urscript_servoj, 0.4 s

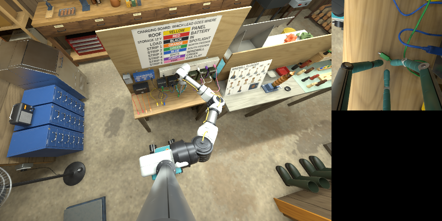R joints 64 45 -63 86 79 -101 58, 595 -308 44, -15 6 -99, 92 -35 -16, 20, tips 0 -16 199, 14 9 199, -14 8 199. Torso joints 428. Base. Camera 40 -23 1048, 36 -9 -93, -24 -97 0
servoj([1.1122, 0.7791, -1.0996, 1.5026, 1.3703, -1.7590, 1.0141])
rq_move(226)
set_thumb([0.000, -0.016, 0.199])
set_index([0.014, 0.009, 0.199])
set_middle([-0.014, 0.008, 0.199])
set_torso([0.428])
set_base([0.000, 0.000, 0.0000])

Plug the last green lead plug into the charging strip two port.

servoj([1.0873, 0.7968, -1.1102, 1.5719, 1.3658, -1.7358, 1.0547])
set_thumb([0.000, -0.016, 0.200])
set_index([0.014, 0.008, 0.199])
set_base([0.000, 0.000, 0.0001])
